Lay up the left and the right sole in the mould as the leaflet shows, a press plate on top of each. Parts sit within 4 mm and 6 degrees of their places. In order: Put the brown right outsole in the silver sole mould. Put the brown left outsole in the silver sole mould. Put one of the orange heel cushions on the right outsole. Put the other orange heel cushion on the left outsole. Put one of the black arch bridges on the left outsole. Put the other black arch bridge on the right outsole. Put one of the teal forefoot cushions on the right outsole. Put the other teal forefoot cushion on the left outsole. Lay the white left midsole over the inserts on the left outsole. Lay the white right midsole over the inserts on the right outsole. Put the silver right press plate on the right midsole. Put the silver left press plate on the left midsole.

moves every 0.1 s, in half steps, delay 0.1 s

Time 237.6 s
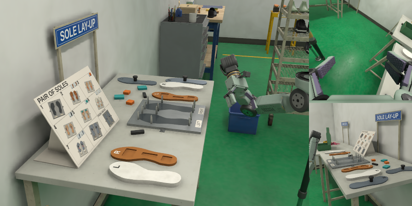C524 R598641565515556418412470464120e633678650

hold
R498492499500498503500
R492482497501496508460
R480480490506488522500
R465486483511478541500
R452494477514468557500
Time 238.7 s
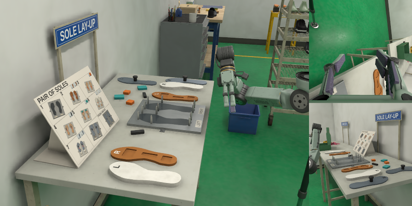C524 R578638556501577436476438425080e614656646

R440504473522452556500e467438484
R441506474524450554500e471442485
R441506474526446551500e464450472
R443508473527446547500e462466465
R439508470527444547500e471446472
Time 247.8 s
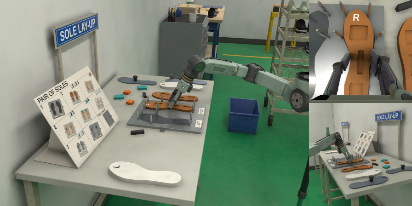C524 R524667633455589508518500598054e633635661

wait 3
R500502500
hold
hold
R500502500498500499519
R502500501
hold
R500496500
R500486500
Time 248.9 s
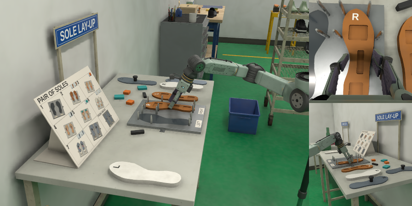C524 R524668634455589507518501598071e633635661

R500474503
R507462521
R515456542500498500507
R526464571
R533478587500496500500e546496519
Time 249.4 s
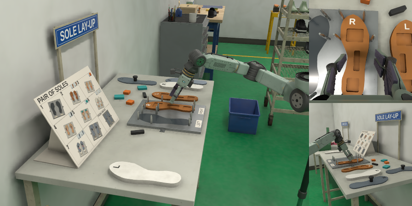C524 R527658642455589507517501599077e637632663

R538494598e555502520
R534500596501496498500e549504515
R533508587e541512512
R528512578e538514510
R521510557500498500500
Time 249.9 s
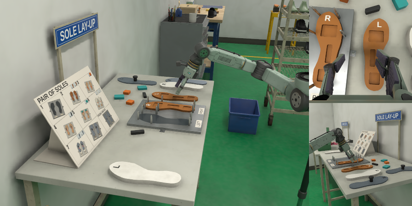C524 R535658664456589506514500599080e649633666

R514510534
R506504515
hold
hold
hold
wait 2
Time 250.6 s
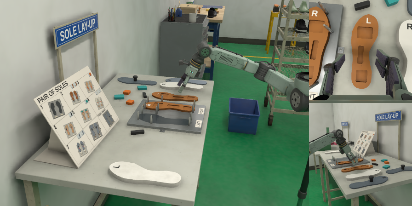C524 R538660670456590505513500599080e651635667

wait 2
R494508501
R489518501
R483534502
R478544503
R479540504
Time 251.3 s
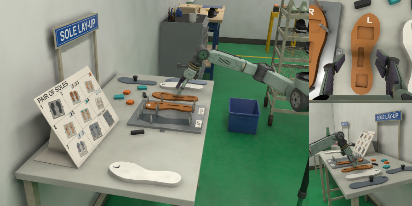C524 R535666671456590505513500599080e648638666

R485532503502500501465
R492518501
R497508500
hold
hold
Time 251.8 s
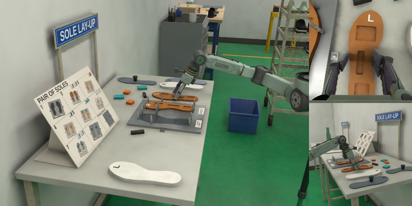C524 R532671671455589506513500599060e647640666

hold
R500486500e497484500
R498468499
R499438494
R498416486
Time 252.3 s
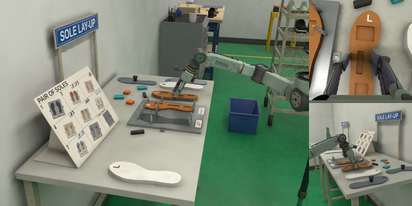C524 R532665671456589506513500599054e646636666

R491406465
R486412443e474442487
R482430420
R481452407
R477474396500500500500
